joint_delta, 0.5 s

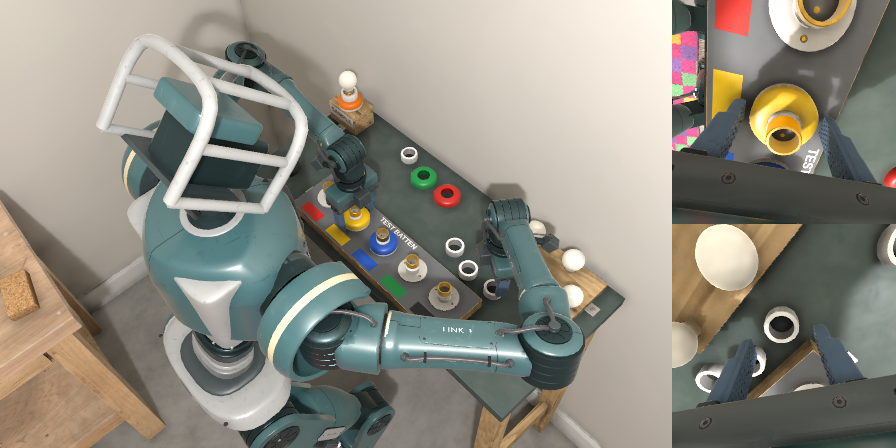R joints 89 51 -105 105 -95 75 -91, 445 -236 67, 0 0 -100, -57 -82 0, 57. L joints 83 33 -104 119 -104 77 -2, 348 93 49, 0 0 -100, 100 0 0, 73. Torso joints 390. Base. Camera -130 -609 1195, 30 50 -81, 76 -64 -11

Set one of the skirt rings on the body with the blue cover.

R473488492485479476504500 L529503527507543525493507 B500500500
